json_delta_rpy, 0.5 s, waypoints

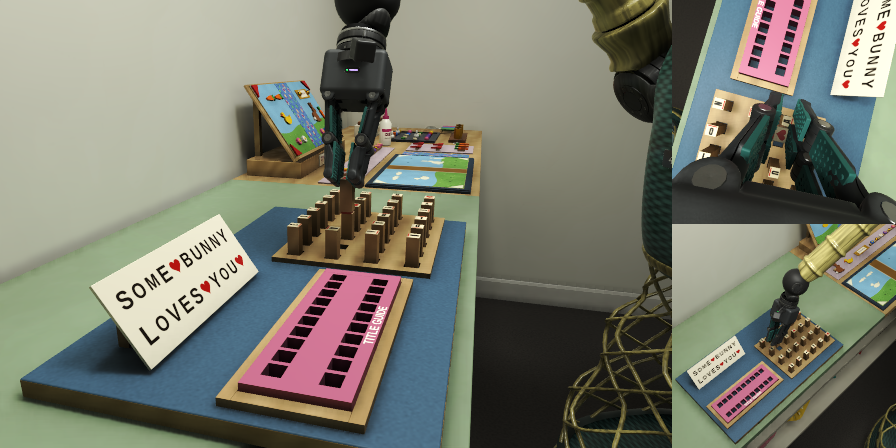R 750 84 911, 19 38 -91, 90 -43 1, 15. Camera 866 703 1036, -16 -94 -30, -99 16 1

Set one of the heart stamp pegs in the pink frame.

{"arm": {"position": {"x": -14.2, "y": 109.4, "z": -2.0}, "rotation": {"roll": 0.0, "pitch": 0.2, "yaw": -0.7}, "grip": 0.07}}
